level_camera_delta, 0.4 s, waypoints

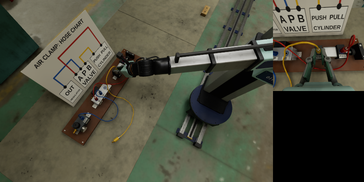R -75 712 404, -62 71 34, 50 1 87, 15. Base. Camera 793, 4 93 36, 100 -4 0

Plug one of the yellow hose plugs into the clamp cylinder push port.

R500497500500500501515 B499500500
